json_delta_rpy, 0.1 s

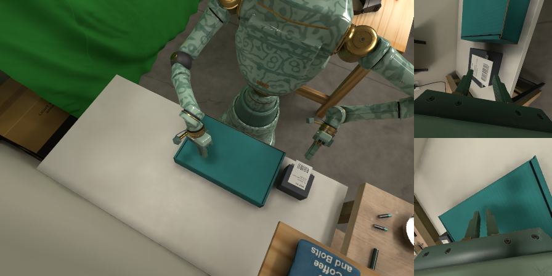R 565 -85 926, 25 37 -89, -25 -87 -43, 14. L 344 317 895, 82 -11 -56, -55 7 -83, 44. Base. Camera 856 68 1864, -35 -17 -92, -47 88 2

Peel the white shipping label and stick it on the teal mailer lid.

{"right": {"position": {"x": -1.9, "y": 0.6, "z": -0.8}, "rotation": {"roll": 0.3, "pitch": 0.1, "yaw": -0.3}, "grip": 0.09}, "left": {"position": {"x": -2.7, "y": 3.6, "z": -2.9}, "rotation": {"roll": -0.8, "pitch": -3.1, "yaw": -0.1}}}
